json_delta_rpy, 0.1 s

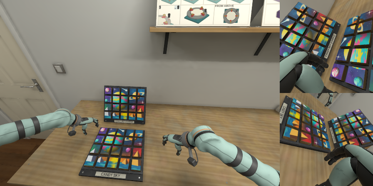R 376 -127 145, -1 0 -100, 65 76 -1, 61, tips 12 2 105, 18 76 105, 3 76 105. L 470 338 122, -1 0 -100, -83 56 0, 61, tips 13 -2 105, 18 -76 105, 3 -76 105. Base. Head 4 32. Camera 96 8 663, 83 6 -56, 8 -100 0

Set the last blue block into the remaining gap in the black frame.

{"right": {"position": {"x": 0.3, "y": -0.3, "z": -0.1}, "grip": 0.77}, "left": {"position": {"x": -5.7, "y": 17.3, "z": 4.4}, "rotation": {"roll": -0.1, "pitch": 0.1, "yaw": -4.0}, "grip": 0.77}}
